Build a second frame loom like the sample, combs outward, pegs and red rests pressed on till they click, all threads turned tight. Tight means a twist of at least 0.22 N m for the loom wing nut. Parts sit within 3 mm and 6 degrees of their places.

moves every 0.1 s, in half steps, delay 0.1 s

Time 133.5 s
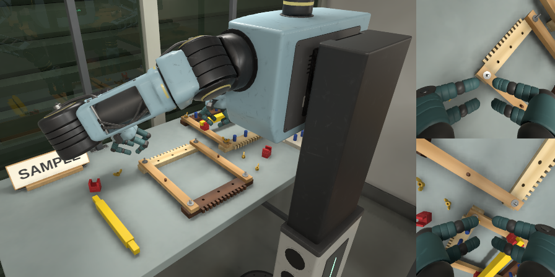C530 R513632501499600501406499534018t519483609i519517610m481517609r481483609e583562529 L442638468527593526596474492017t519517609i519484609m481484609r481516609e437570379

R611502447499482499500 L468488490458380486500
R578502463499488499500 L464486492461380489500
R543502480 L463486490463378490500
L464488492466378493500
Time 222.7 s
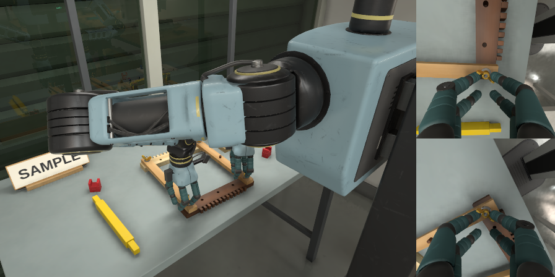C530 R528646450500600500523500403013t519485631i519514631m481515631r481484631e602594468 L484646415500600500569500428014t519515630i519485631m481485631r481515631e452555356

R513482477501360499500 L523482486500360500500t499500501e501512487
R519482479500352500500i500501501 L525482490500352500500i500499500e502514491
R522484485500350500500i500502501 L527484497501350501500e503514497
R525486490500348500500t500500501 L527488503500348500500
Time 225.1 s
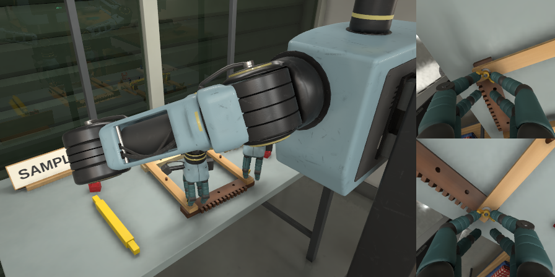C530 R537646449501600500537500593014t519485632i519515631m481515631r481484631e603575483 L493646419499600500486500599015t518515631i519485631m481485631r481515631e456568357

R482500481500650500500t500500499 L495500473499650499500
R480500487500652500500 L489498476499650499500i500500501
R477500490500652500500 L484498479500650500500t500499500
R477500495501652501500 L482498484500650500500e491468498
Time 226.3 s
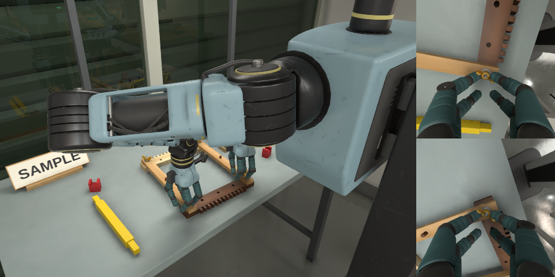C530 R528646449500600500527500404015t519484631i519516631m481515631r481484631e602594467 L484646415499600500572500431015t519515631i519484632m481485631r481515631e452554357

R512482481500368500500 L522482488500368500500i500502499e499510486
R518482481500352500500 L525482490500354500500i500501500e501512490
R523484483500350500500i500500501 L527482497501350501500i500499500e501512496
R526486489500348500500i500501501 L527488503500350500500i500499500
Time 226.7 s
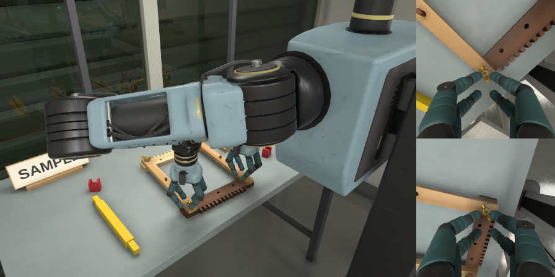C530 R530644447500600500582500443014t519485631i519514630m481515631r481484631e601590472 L487644413500600500600500493013t519515631i519486631m481485631r481515631e452556355

R527492495500350500500 L526492507500348500500
R526496502500350500500 L523496513500348500500
R527500506499350499500 L519498518501348501500
R523500510499350499500 L515500522501350501500
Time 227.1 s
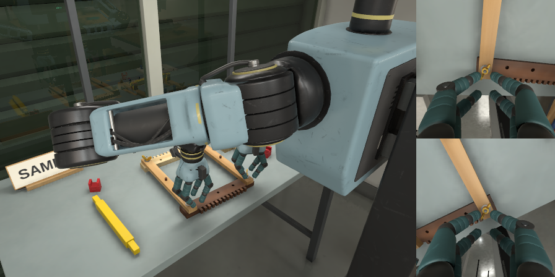C530 R534642446500600501596500528014t519485631i519515631m481515631r481484631e602583478 L491642415500600500568500573014t519515631i519485631m481485631r481515631e453560355

R522500515500350500500 L509500522501350501500
R516498521500350500500 L504500522501350501500e509524511
R512498522500348500500 L498498523501350501500e509520511
R505498524501348499500 L493498523501350501500
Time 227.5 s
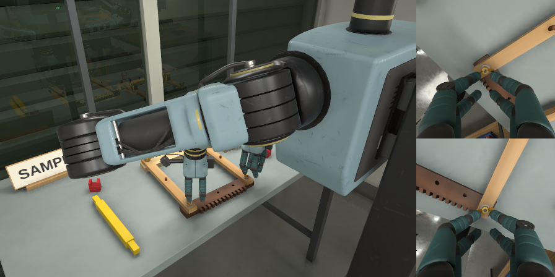C530 R537642449500600500529500596014t519485631i519515631m481515631r481484631e604574484 L493642419499600500476500597014t519515631i519485631m481485631r481515631e455566357

R500498524500350500500 L490498520501350499500
R494506522500350500500 L484508515501348499500
R490520520500350500500 L481522509500348500500
R492528512500402500500 L486528503500402500500
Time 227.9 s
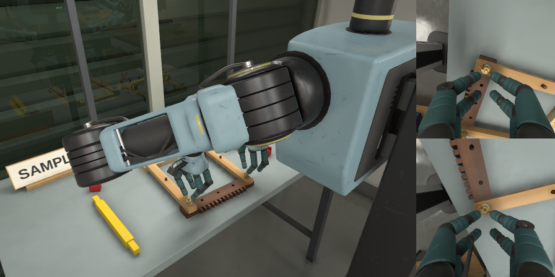C530 R537643453500600500453500589014t519485631i519515631m481515631r481484631e603569486 L490643423500600500415500552014t519515631i519485631m481485631r481515631e456569357

R500522500500496500500 L500522497501498501500
R509512487500584500500 L514512491501584501500e496488510
R513502480500632500500 L522502488500632500500
R512500475500648500500 L521500484500648500500
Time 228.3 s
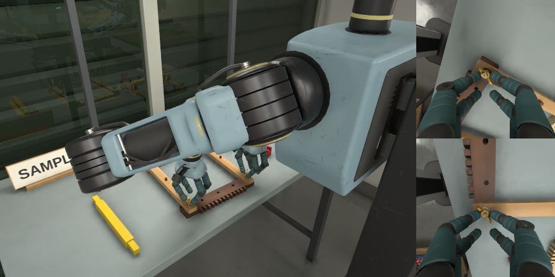C530 R537647452501600500462500593014t519485631i519515631m481515631r481484631e603571485 L491647422499600500420499560014t519515631i519485631m481485631r481515631e457570357

R505498474501650501500 L516498479500650500500
R497500473500652500500 L512500475500652500500
R490500475500652500500 L505500474500650500500e489470500
R486500479500652500500t500500501 L500500473499650501500
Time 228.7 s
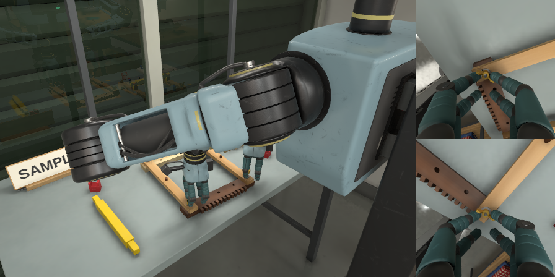C530 R537647448500600500548500588015t519485631i519516631m481515631r481484631e604578482 L493647418500600500496500600015t519515631i519484631m481485631r481515631e455566357

R482500481500650500500 L493498475499650501500i500501500
R480500487501650501500i500498500 L489498476499652501500
R477500490501650501500i500498499 L485498481499652499500
R477500495500650500500 L481500485499650499500t499500500
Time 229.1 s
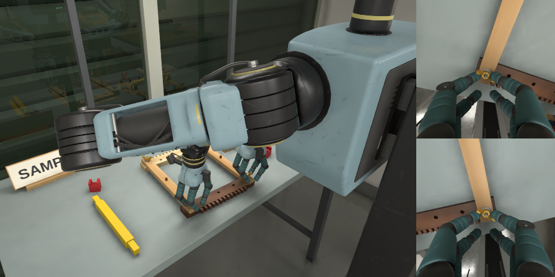C530 R534647446500600500596500529016t518484632i519517632m481515631r481484631e603583478 L491647415499600500567500574015t519515631i519484631m481485631r481515631e453562356

R476500502500650500500i500497499 L478500488499650499500e492466500
R479500508500652500500 L476500494500650500500t499500501
R479500514500652500500t500500499 L476498500500652500500i500502500
R485500516500650500500e500538459 L478498507500652500500
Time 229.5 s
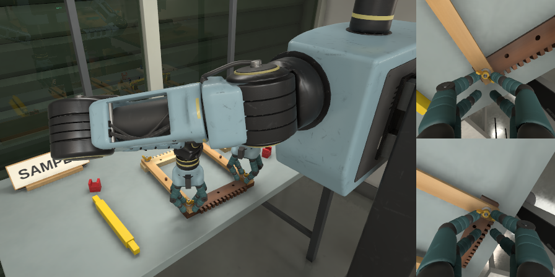C530 R529647447500600500576500435016t518484632i519517631m481515631r481484631e602591471 L487647414500600500599500484015t518516632i519484631m481485631r481515631e452556356

R490500520500650500500i500496499e503532464 L481500512499652501500
R495500517501624501500e502516483 L486500512499624501500t500500499
R499500513503578500500t501501500e500502497 L495498509500576500500t501499499
L499498504500534500500
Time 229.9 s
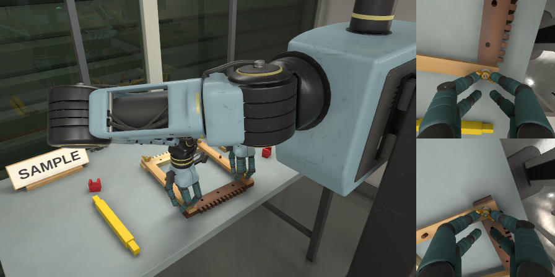C530 R528647450500600500517500401015t518484631i519516631m481515631r481484631e602595467 L484647415499600500565500424015t518516631i519484632m481485631r481515631e452553358

hold
Rt500502500i500497499 Li500502499
hold
R501498499499492501500 L504498498500490500500
R502494491499450501500 L508494494500450500500
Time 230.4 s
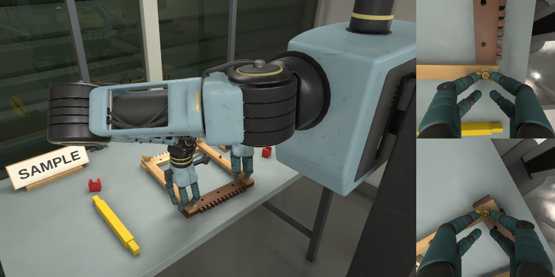C530 R528647450501600501509500400015t519484631i519515631m481515631r481484631e602595467 L484647416500600500558500419015t519516631i519485631m481485631r481515631e452552359

R505488483499402501500 L514488488500402500500
R510484480500366503500 L521484486500366500500
R516482479501354501500t500499500i500499500 L524482489500352500500i500499500e499512486
R522482482501350501500i500502501 L525482493500350500500
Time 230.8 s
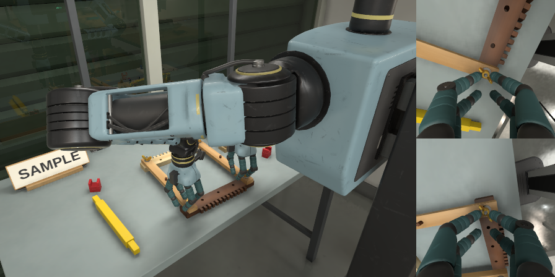C530 R529645448499600500560500420011t519486631i519513630m481515631r481484631e602590472 L486645414500600500592500462013t519515631i519486631m481485631r481515631e451555356

R523484486500350500500 L528484499500348500500
R527488492500350500500 L527490506500348500500
R527494497501350499500i500501500 L525494512500348500500
R527498503501348499500 L521498516500348500500e509526514
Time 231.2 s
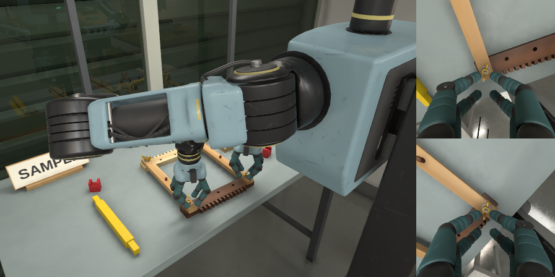C530 R532643446499600500599501484014t519485631i519515631m481515631r481484631e602585477 L490643414500600500593500538014t519515631i519485631m481485631r481515631e452557355

R524500509500348500500 L516498518500348500500
R522500515500350500500 L511500521500348500500
R519500518500350500500 L507500522499348501500
R514498521501350501500 L502500524499348501500
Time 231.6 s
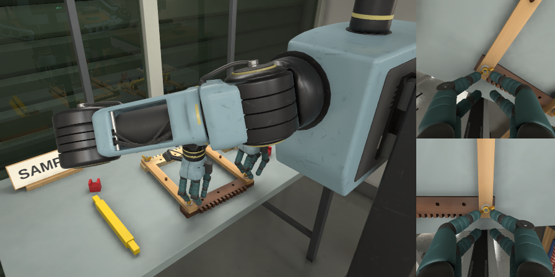C530 R536643448500600500566500575014t519485631i519515631m481515631r481484631e604576483 L493642418500600500518500598014t519515631i519485631m481485631r481515631e454563357

R509498522501348501500 L495498523500348503500e509522508
R502498524501348501500 L490498520501348501500e509520505
R498502523501348499500 L485502516501348501500e507520498
R491514522501350499500 L481514512500348500500e510526495
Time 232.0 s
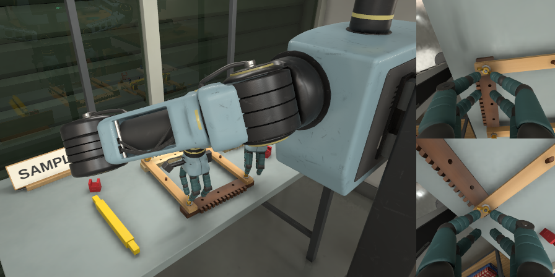C530 R537643451499600500495500600014t519485631i519515631m481515631r481484631e604571486 L492642421500600499443500582014t519515631i519485631m481485631r481515631e455566358

R488526516500366500500 L480526507500366500500
R495524506500448500500 L493526502500448500500
R505516494500540500500 L507518495501542501500
R513506482500612500500 L519506491501612501500
